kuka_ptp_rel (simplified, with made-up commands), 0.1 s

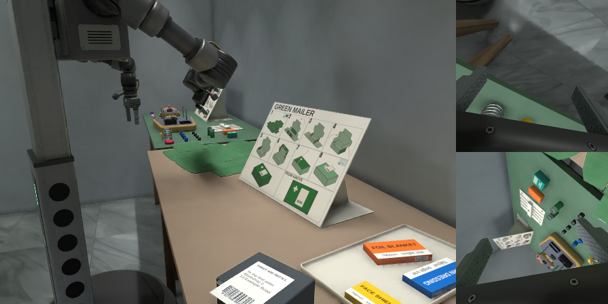R joints 54 10 -88 90 -5 -49 -1, 588 108 1008, 67 52 -53, -59 -7 -81, 110. L joints 25 70 -51 105 -71 -24 114, 341 487 896, 0 0 -100, 0 100 0, 110. Torso joints 901. Base. Camera -248 -1273 1200, 54 80 -26, 83 -56 -2

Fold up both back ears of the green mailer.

R: PTP_REL {A1 4.53, A2 1.01, A3 -3.06, A4 -1.06, A5 -7.19, A6 6.27, A7 -2.01}
L: PTP_REL {A1 0.07, A2 0.10, A3 0.04, A4 0.18, A5 -0.14, A6 0.07, A7 0.15}
SET_torso({t1 -1.2})
